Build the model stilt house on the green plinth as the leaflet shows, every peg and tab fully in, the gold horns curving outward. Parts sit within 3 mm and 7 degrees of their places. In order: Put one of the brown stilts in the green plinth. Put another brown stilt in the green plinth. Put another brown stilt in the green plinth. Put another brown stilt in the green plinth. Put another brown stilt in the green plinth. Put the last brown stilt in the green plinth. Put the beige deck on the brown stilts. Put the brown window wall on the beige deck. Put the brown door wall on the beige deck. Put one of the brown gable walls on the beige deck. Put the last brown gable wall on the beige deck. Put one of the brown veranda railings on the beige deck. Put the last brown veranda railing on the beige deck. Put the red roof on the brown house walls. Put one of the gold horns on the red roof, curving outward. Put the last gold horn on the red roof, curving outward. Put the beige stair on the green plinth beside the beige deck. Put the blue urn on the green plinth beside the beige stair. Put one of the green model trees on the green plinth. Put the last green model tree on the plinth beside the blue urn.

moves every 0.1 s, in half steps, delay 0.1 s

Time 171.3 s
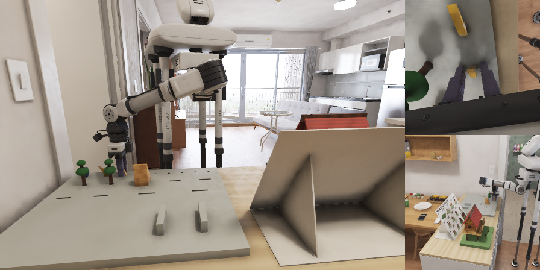C513 R423580430501600501492499600026e507491416

hold
hold
hold
hold
hold
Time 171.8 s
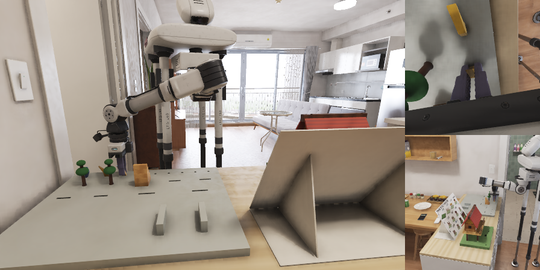C513 R423580430501600501492499600009e507491416

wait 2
R500484500
R504466501
R518456502500494500500e525468508
R540454500500484500500e542462513
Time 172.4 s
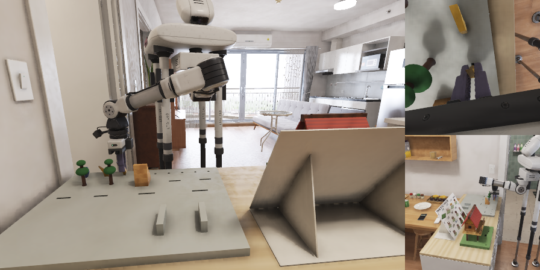C513 R425574430500600501490499599009e510488416

R575458503500468500500e579460523
R604462504500456500500e606460536
R621464503501450498500e621460549
R623464504501448498500e623460563
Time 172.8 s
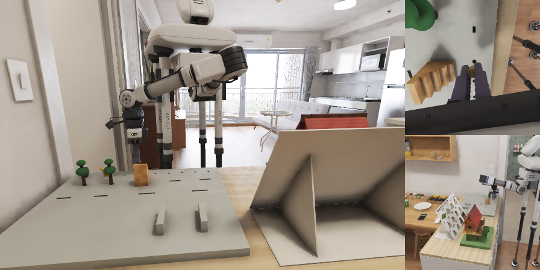C513 R441567431500600501467499594009e524481421

R623464504501448498500e630490571
R625464504501448498500e632504585
R625464504500448500500e622490602
R625464504500448500500
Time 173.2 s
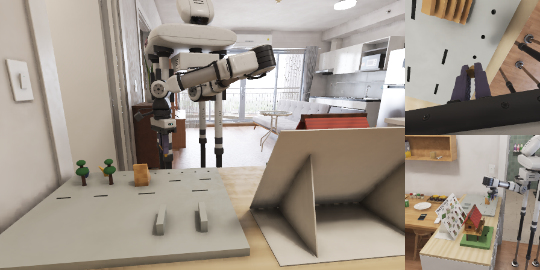C513 R470558432500600500430499572009e558476442

R623464504501448498500e606508622
R623466504501448498500e597520630
R623466504500448500500
R625464504501448498500
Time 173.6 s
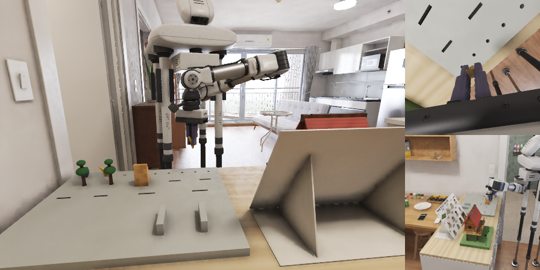C513 R493551432499600500411499545009e574477462

R623462504501448498500
R623462502501448498500e527490633
R623464504500448500500e514490626
R623464504500448500500e503488614
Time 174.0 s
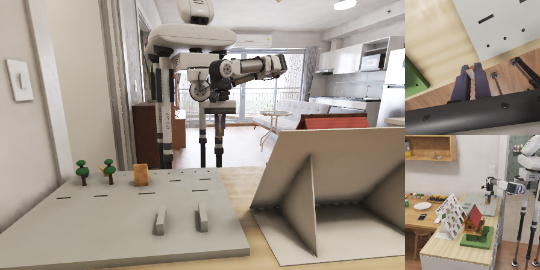C513 R522542433500600500400500503009e584476499

R623464504501448498500e496488597
R623464504501448498500e492490584
R623464504500450500500e488490570
R623462504500450500500
